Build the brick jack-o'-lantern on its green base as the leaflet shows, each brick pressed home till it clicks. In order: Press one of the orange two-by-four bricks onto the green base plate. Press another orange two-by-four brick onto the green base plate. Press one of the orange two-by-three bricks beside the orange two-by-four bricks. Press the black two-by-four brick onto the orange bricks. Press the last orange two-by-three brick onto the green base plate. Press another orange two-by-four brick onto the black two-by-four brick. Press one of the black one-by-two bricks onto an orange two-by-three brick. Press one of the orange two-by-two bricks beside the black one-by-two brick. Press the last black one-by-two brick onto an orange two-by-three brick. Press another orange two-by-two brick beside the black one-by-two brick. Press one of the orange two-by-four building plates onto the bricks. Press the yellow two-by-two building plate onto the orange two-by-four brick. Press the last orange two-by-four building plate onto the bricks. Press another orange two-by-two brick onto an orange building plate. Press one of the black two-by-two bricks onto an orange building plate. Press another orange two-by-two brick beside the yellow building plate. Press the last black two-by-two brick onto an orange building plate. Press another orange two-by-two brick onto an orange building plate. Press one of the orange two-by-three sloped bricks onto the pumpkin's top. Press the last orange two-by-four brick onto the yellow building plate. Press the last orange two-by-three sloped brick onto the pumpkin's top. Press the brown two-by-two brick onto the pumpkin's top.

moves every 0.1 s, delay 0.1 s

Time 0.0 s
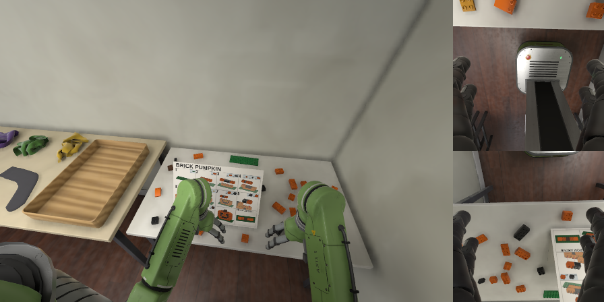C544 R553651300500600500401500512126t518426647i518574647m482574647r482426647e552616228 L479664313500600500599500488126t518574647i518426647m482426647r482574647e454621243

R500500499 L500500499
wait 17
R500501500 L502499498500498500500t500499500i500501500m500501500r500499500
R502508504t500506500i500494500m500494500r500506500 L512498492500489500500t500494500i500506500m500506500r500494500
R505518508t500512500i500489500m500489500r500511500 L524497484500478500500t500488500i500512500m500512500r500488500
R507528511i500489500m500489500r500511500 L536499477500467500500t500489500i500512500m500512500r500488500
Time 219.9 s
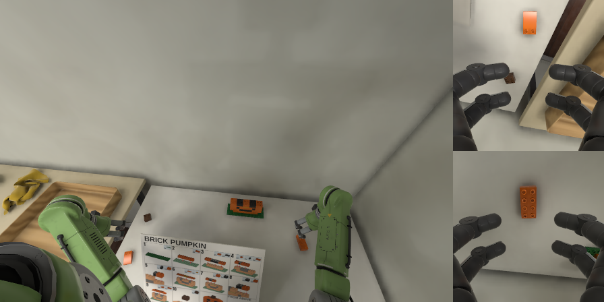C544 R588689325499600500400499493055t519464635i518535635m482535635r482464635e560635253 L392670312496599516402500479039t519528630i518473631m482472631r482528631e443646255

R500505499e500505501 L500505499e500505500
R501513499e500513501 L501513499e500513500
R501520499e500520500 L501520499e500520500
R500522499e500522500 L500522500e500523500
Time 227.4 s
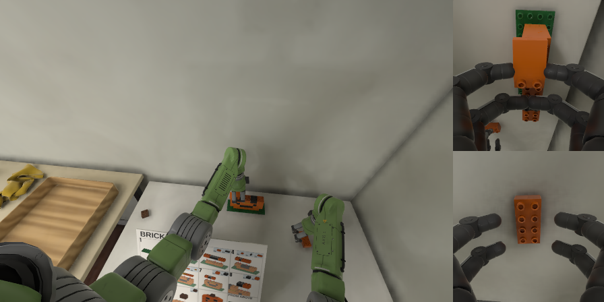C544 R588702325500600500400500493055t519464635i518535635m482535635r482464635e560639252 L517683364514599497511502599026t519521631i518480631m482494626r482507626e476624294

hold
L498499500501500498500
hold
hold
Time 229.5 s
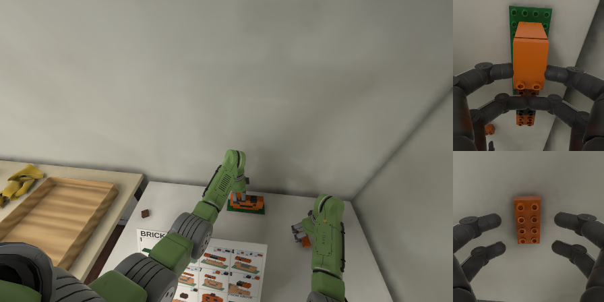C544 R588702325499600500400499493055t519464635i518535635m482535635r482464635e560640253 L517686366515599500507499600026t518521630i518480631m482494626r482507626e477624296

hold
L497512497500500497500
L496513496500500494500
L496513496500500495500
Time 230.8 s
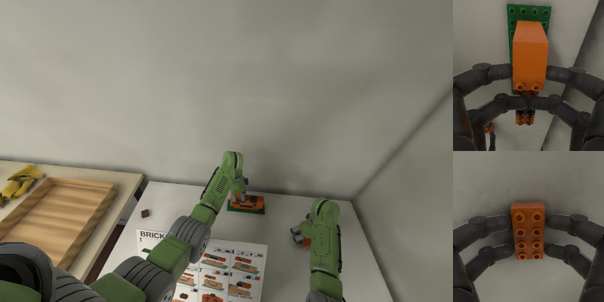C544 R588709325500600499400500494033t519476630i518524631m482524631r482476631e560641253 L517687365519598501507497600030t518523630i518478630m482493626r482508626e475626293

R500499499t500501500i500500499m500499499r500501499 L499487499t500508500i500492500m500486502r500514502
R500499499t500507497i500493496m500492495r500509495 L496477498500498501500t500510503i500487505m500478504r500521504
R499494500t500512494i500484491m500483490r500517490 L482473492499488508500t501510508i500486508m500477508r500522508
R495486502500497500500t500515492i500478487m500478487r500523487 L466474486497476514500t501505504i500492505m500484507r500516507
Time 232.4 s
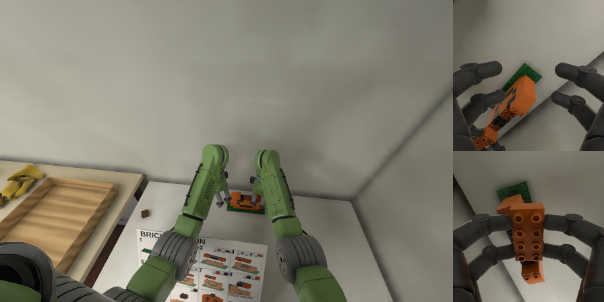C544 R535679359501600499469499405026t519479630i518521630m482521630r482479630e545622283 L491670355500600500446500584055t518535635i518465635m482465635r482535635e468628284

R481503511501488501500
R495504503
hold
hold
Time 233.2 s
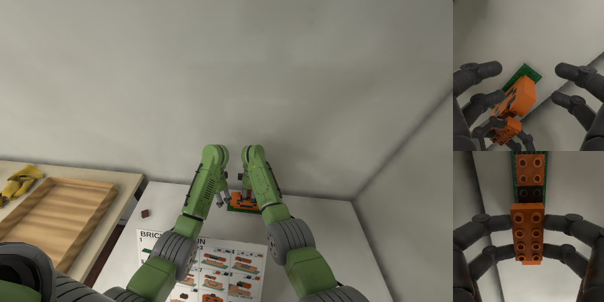C544 R526680365500600500490500401026t519479630i518521630m482521630r482479630e541618289 L491670355500600500446500584055t518535635i518465635m482465635r482535635e468628284

R498512496501501500500
R497513497
R498509498
R499506499500500500500
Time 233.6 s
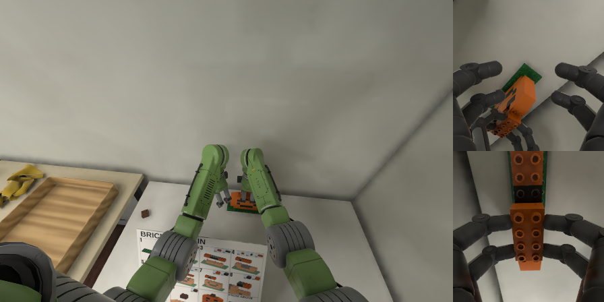C544 R525684364500600500489500401026t519479630i518521630m482521630r482479630e541620288 L491670355500600500446500584055t518535635i518465635m482465635r482535635e468628284

R500506498
R500510498
R501517497
R501517496
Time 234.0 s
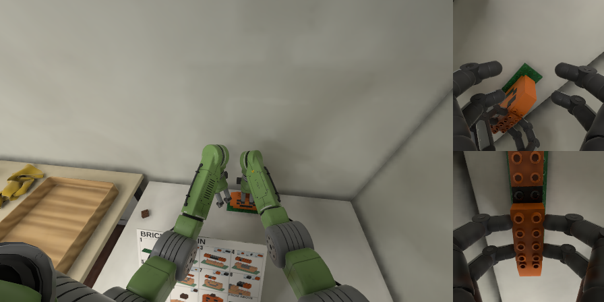C544 R525687365500600500489501401027t519479629i518521630m482521630r482479630e540620289 L491670355500600500446500584055t518535635i518465635m482465635r482535635e468628284

R501515496
hold
hold
R501508497499500499500t499510496i500484493m500484493r500516493 Lt500499498i500503496m500502496r500498496
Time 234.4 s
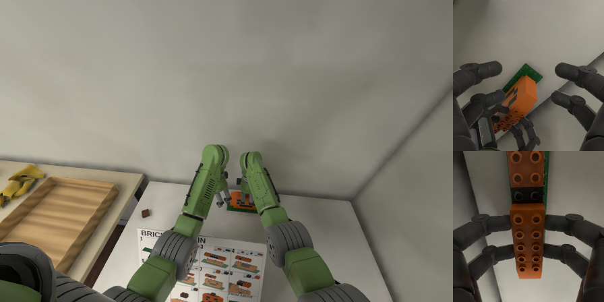C544 R525688366500600501489501401027t519478629i518521629m482521629r482479629e541620290 L491670356500600501446499584055t518535635i518465635m482465635r482535635e468628285

R500502498500500499500t500503499i500494498m500494498r500506498 Lt500496495i500505495m500504495r500495495
R500501499t500499500i500500501m500500501r500500501 Lt500496496m500504496
Rt500498500i500501500m500501500r500499500 Li500504498m500505498r500495498
R500501498t500498500i500502500m500501500r500498500 Li500504500r500496500
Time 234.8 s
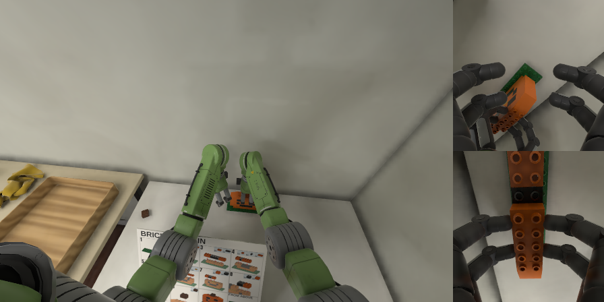C544 R525687365501600501489501401028t519478629i518521629m482522630r482479630e540621288 L491670355500600500446500584047t518532631i518469631m482469631r482531631e468628284

R500499498t500497500i500502500m500502500r500498500 Lt500499500m500504500
R500492498t501494501i500506500m500507500r500494500 Lt500498500
R500485498t500489505i500512505m500513505r500487505 Lt500497500i500501500
R500480499t500491506i500511506m500511505 Li500502499m500501499r500498499
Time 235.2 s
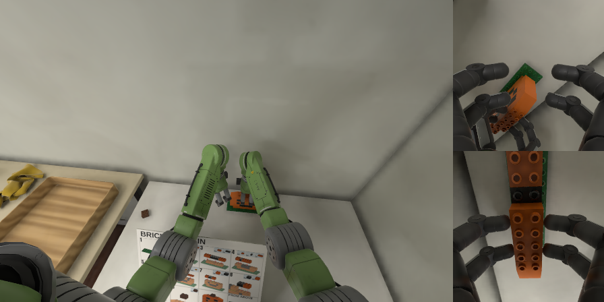C544 R525686364501600501489501401034t519474629i518524629m482524630r482475630e540620288 L491670355500600500446500584042t518530631i518472631m482473631r482528631e468628284

R500480498r500492504 Lt500498500i500500499m500500499r500499500
R500487499t499498502 Lm500499500
R500495499r500500501 Lm500500501r500501500
hold
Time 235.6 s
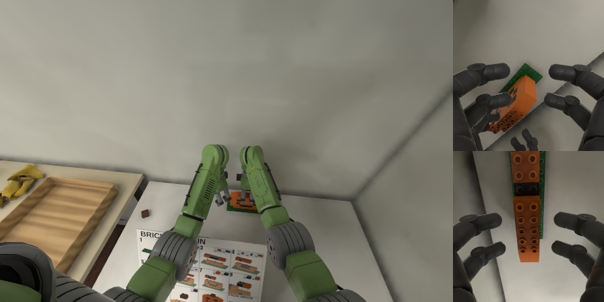C544 R525679364501600502489502401054t519465635i518535635m482535635r482464635e540619288 L491670355500600500446500584039t518528631i518473630m482473630r482526631e468628284

hold
hold
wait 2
L501499498
hold
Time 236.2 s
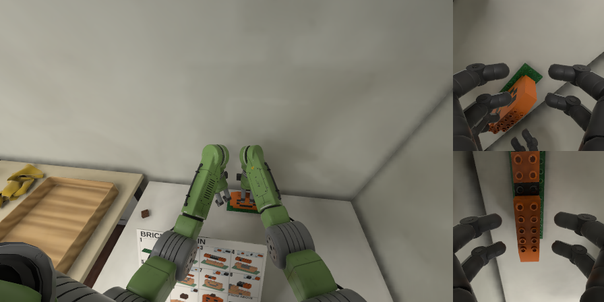C544 R525679364501600501489501401054t518465635i518535635m482535635r482465636e540619288 L491670355500600500446500584039t518527631i518473630m482473631r482527630e468628284

hold
hold
R500497499 L500497499
R500490499e500489501 L500491499e500490502
R500482499e500480501 L500482499e500481502
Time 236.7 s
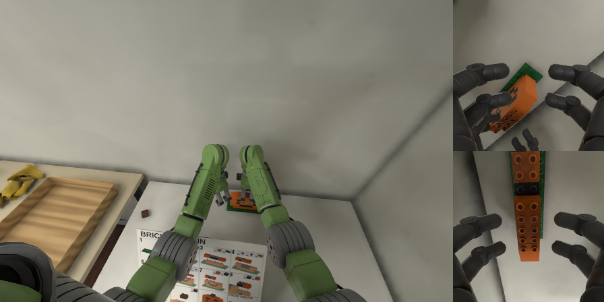C544 R525679364501600501489501401054t518465635i518535635m482535635r482465636e540619288 L491670355500600500446500584039t518527631i518473630m482473631r482527630e468628283

R500477499e500476501 L500477499e500477502
R501480498e500478501 L500479498e500479502
R501484498e500483501 L500484498e500484502
hold
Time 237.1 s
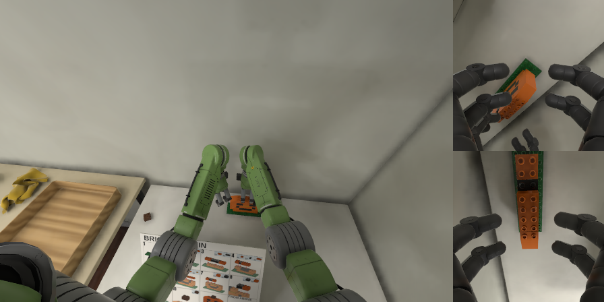C544 R525679364501600501489501401054t518465635i518535635m482535635r482465636e540619288 L491670355500600500446500584039t518527631i518473630m482473631r482527630e468629284

hold
hold
hold
hold
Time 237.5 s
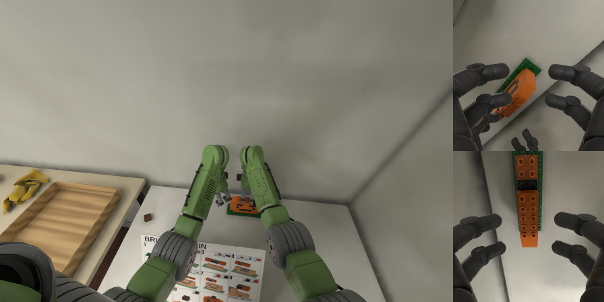C544 R525679364501600501489501401054t518465635i518535635m482535635r482465636e540619287 L491670355500600500446500584039t518527631i518473630m482473631r482527630e468628283

B500501501
B498506510
B495516526
L497499499 B491526543
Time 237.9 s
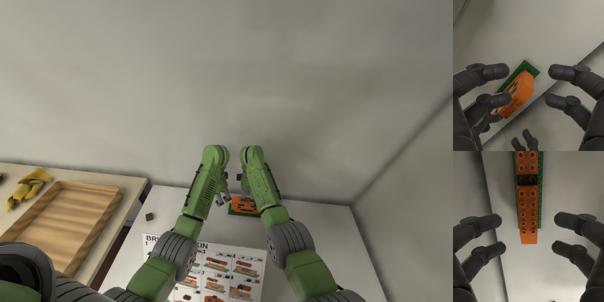C544 R524680364500600501489501401054t518465635i518535635m482535635r482465636e540619287 L490670355499600500446499584039t518527631i518473630m482473631r482527630e467628284

B488534556
B486539565
R496498498 B485541568
L500499498500500500500 B485539565
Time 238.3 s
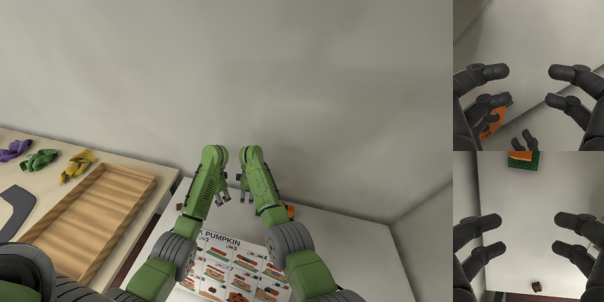C544 R524679364501600501489501401054t518465635i518535635m482535635r482465636e544618286 L490670354500600500445500584039t518527631i518473630m482473631r482527630e472628284

B487534557
B491526544
B494517529
L505499500
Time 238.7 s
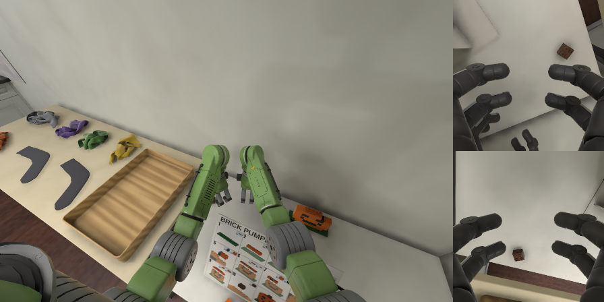C544 R526679364502600501489502401054t518465635i518535635m482535635r482465636e544619288 L492670355500600500446500584039t518527631i518473630m482473631r482527630e472628284

hold
hold
hold
hold
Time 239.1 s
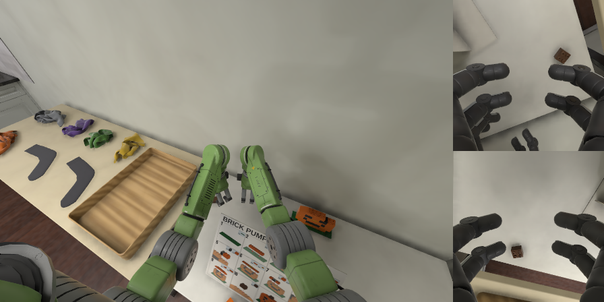C544 R524680364501600501489501401054t518465635i518535635m482535635r482465636e539618288 L491670355499600500446500584039t518527631i518473630m482473631r482527630e467628283

hold
hold
hold
hold
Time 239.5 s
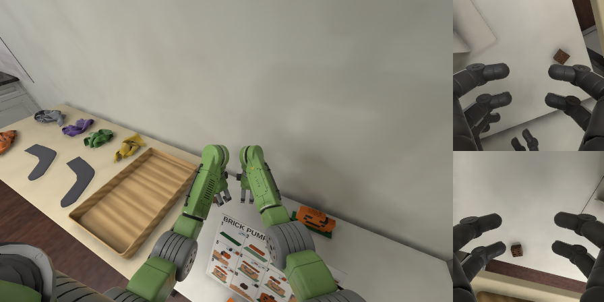C544 R525679364501600501489501401054t518465635i518535635m482535635r482465636e541619288 L491670355500600500446500584039t518527631i518473630m482473631r482527630e468628284

L500500497500501500500
L490501487500504500500
L479502475500508500500
L469506461500513500500
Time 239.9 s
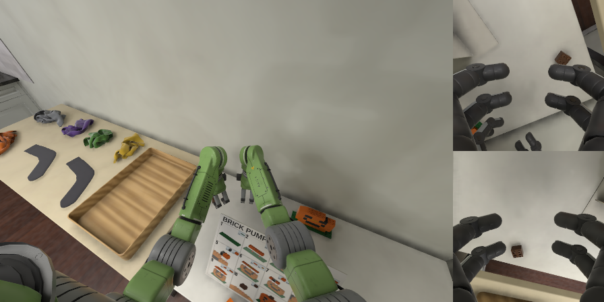C544 R524680364501600501489501401054t518465635i518535635m482535635r482465636e540618287 L488671351500600500449500586039t518527631i518473630m482473631r482527630e466628281

L465510452500517500500
L466513446499520500500
L470515445499522501500
L476518443499523501500
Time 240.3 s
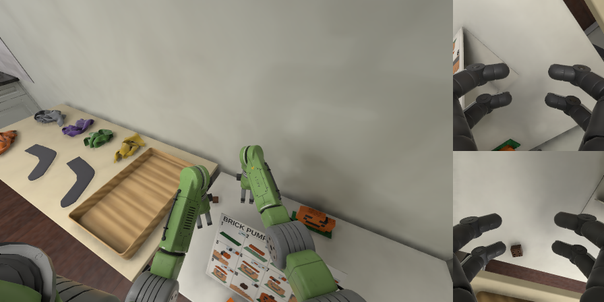C544 R525679364501600501489501401054t518465635i518535635m482535635r482465636e541618288 L475675332501600501473499596039t518527631i518473630m482473631r482527630e459633262

L483520441499524501500
L492523441499525501500
L501525440499525501500
L511525442499525500500
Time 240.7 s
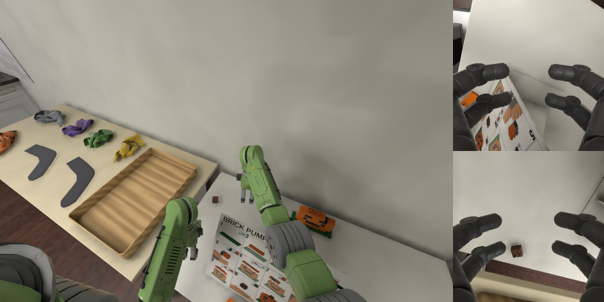C544 R525679364501600501489501401054t518465635i518535635m482535635r482465636e540618288 L469684307500600501508499600039t518527631i518473630m482473631r482527630e453636236

L520526445499525500500
L529527450500524500500
L536527454500523499500
L541526458499522499500
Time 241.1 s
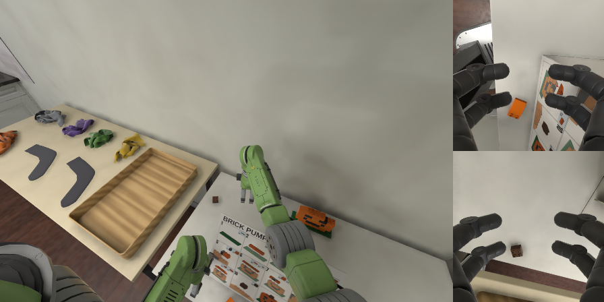C544 R525679365501600501489501401054t518465635i518535635m482535635r482465636e540618289 L479695285499600501543500590039t518527631i518473630m482473631r482527630e441635219

L545524463499520499500
L550524466499518499500
L551523469499517499500
L545520475499514499500
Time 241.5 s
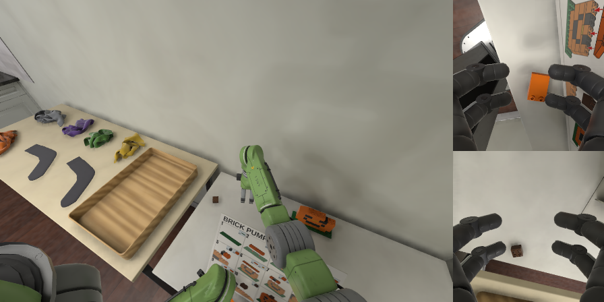C544 R525679365501600501489501401054t518465635i518535635m482535635r482465636e541618288 L498706270499600501567500574039t518527631i518473630m482473631r482527630e432638229

L536515482499510499500
L521508490500505498500
L508502496500502498500
hold
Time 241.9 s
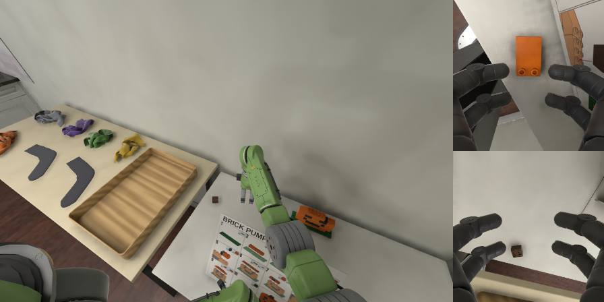C544 R524679365501600501489501401054t518465635i518535635m482535635r482465636e540618288 L510712264499600501576500565039t518527631i518473630m482473631r482527630e438642238

hold
hold
hold
L501500500
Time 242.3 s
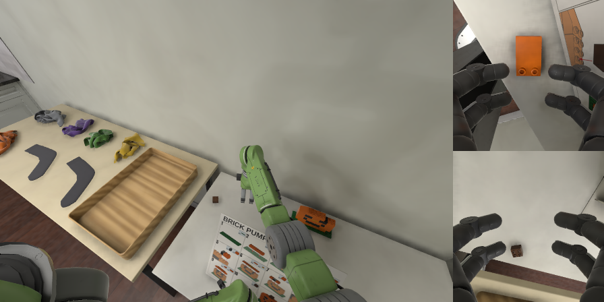C544 R525679365501600501489501401054t518465635i518535635m482535635r482465636e541618288 L510712264500600500576500565039t518527631i518473630m482473631r482527630e438642238

hold
hold
hold
L499513499500499500500
L498524499500498501500
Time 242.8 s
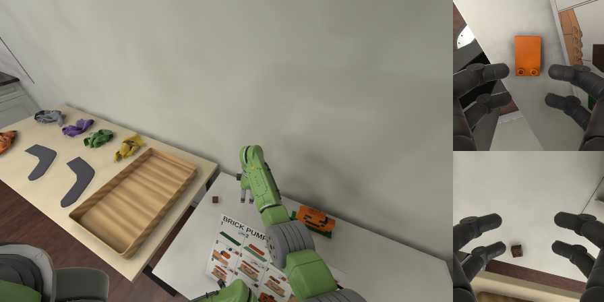C544 R525679365501600501489501401054t518465635i518535635m482535635r482465636e540618288 L510712264500600500576500565039t518527631i518473630m482473631r482527630e438642238

L499520499
L500509499
L500503499500500499500
hold
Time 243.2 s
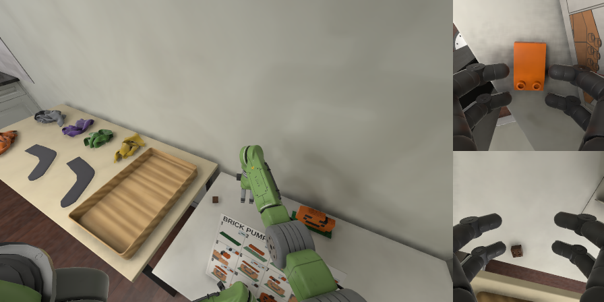C544 R525679365501600501489501401054t518465635i518535635m482535635r482465636e540618288 L510719264499600500575501566039t518527631i518473630m482473631r482527630e439643238

hold
hold
L501500500t500494500i500505500m500506499r500495500
Lt500489500i500511500m500512499r500489500
L501500499t500489500i500511501m500512500r500488500
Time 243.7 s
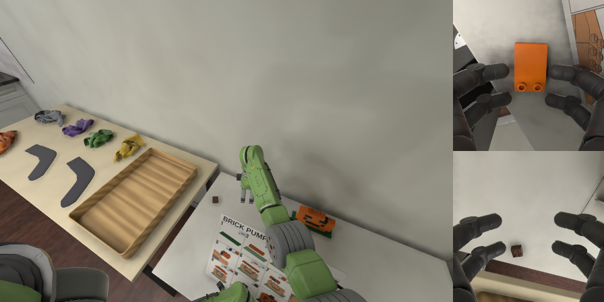C544 R525679365501600501489501401054t518465635i518535635m482535635r482465636e540618288 L510720264500600500575500566037t518526631i518473630m482474631r482527630e438643238

Lt500497500i500505500m500507500
Lt500499497i500508496m500504497r500496497
Lt500494494i500516490m500509492r500491493
Lt500489492i500521487m500514489r500486490
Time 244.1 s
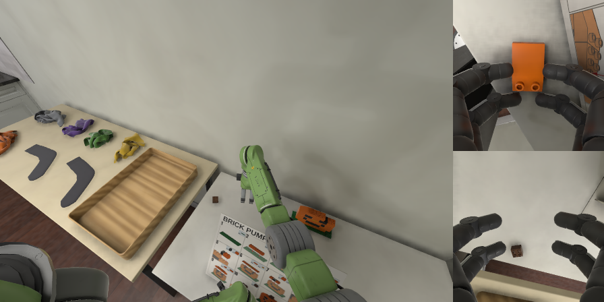C544 R525679365501600501489501401054t518465635i518535635m482535635r482465636e540618288 L510719264500600500575500566028t518521631i518478631m482485630r482515630e439644238

L501498499i500519489m500512492r500489492
L501489499t500484493i500522489m500511496r500489496
L497479502t500484493i500523489m500508498r500492498
L479474513500498500500t500484493m500508498
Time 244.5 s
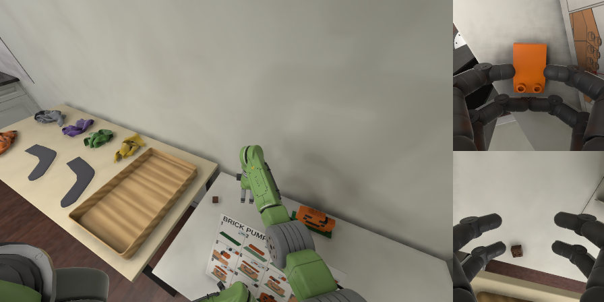C544 R525679365501600501489501401054t518465635i518535635m482535635r482465636e540618288 L510718264500600500575500566026t518521630i518479629m482494623r482507623e438643238

L459474526500497500500r500492496
L450477532500496500500
L448480533500496501500
L447484534501496502500
